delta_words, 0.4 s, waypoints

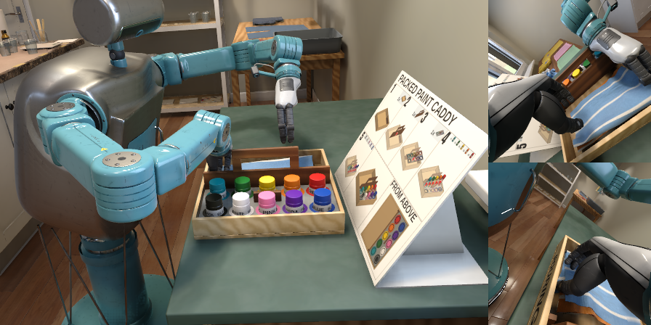R -99 488 969, -9 99 14, 23 -11 97, 39, tips 15 20 124, 22 74 125, 4 73 125. L 74 397 995, 0 100 -9, 4 9 100, 40, tips 15 -20 124, 21 -74 126, 4 -75 125. Base. Camera 518, -3 42 90, 100 7 0

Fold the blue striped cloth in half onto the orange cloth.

R left 2 down 2 away 5 tipnear 1 ccw 4 open 16t500490500i500503500m501511501 L right 0t500500500i500500500m500500500 B500500500
